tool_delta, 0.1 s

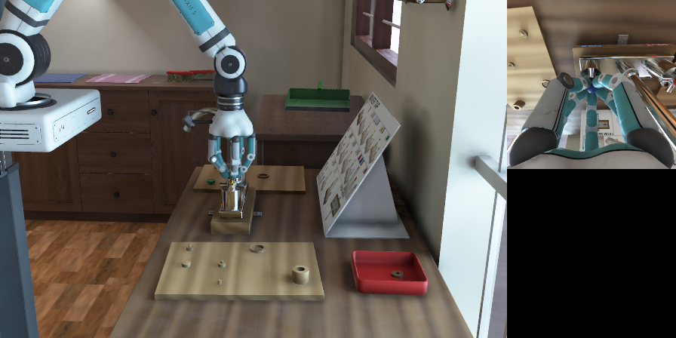R -50 415 1303, 0 100 0, 85 0 52, 11, tips 0 -15 146, 15 -5 146, 9 11 146, -7 10 146, -12 -4 146. Base. Camera 1352, 0 30 95, 100 0 0

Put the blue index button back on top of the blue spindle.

R499500503500500500489t500515491i477507485m488481486r513482486l521506486 B500500500
